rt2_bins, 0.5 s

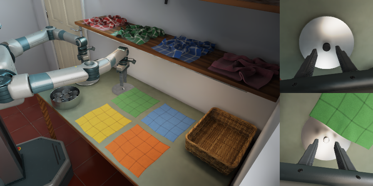R 800 -92 845, 0 0 -100, -81 -59 0, 48. L 592 185 857, 0 0 -100, 2 -100 0, 56. Base. Camera 229 -1222 1647, 44 68 -58, 85 -52 4

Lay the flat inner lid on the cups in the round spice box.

0 129 128 107 128 128 128 171 128 128 128 128 128 128 144 128 128 128
